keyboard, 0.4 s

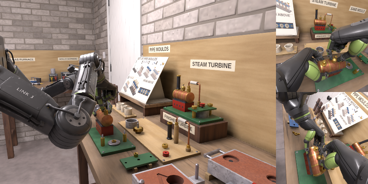R -151 218 845, 1 100 1, 34 -1 94, 4, tips 11 34 125, 20 61 126, 7 45 70, -9 41 62, -22 40 56. L -167 257 884, 29 72 -63, -91 0 -42, 44, tips 15 -16 124, 21 -74 125, 4 -75 125, -13 -69 122, -27 -71 109. Camera 1196, 0 18 98, 100 1 0

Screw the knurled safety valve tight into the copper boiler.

R> z3 thumb -1 -14 3 index -3 13 3 L> x15
